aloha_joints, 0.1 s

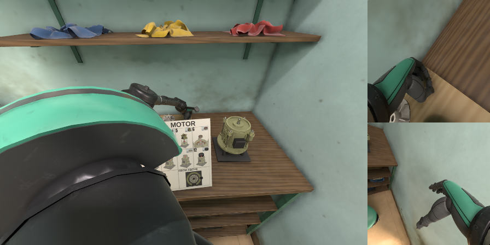R joints 114 105 -60 127 -72 100 -161, 259 -376 481, 0 0 -100, 99 14 0, 96, tips 15 -12 123, 21 106 124, 4 106 125, -13 107 122, -28 104 102. L joints 60 66 -96 43 98 -21 14, 476 673 5, 1 0 -100, -84 -55 -1, 0, tips 18 -36 105, 19 -57 107, 6 -43 71, -10 -40 63, -21 -39 57. Torso joints 416. Base. Head 57 39. Camera 50 72 586, 42 65 -63, 84 -55 -1
[1.045, 1.143, -1.668, 0.749, 1.705, -0.373, 0.246, 0.00, 0.018, -0.036, 0.105, 0.019, -0.057, 0.107, 0.006, -0.043, 0.071, -0.010, -0.040, 0.063, -0.021, -0.039, 0.057, 1.989, 1.836, -1.039, 2.215, -1.258, 1.741, -2.815, 1.00, 0.015, -0.012, 0.123, 0.021, 0.106, 0.124, 0.004, 0.106, 0.125, -0.013, 0.107, 0.122, -0.028, 0.104, 0.102, 0.416, 0.000, 0.000, 0.000, 0.993, 0.681]

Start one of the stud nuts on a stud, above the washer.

[1.076, 1.175, -1.685, 0.802, 1.652, -0.385, 0.301, 0.00, 0.018, -0.038, 0.104, 0.019, -0.055, 0.106, 0.006, -0.043, 0.069, -0.010, -0.040, 0.061, -0.021, -0.039, 0.055, 1.989, 1.836, -1.039, 2.215, -1.257, 1.741, -2.816, 1.00, 0.015, -0.012, 0.123, 0.021, 0.106, 0.124, 0.004, 0.106, 0.125, -0.013, 0.107, 0.122, -0.028, 0.104, 0.102, 0.416, 0.000, 0.000, 0.000, 0.992, 0.681]
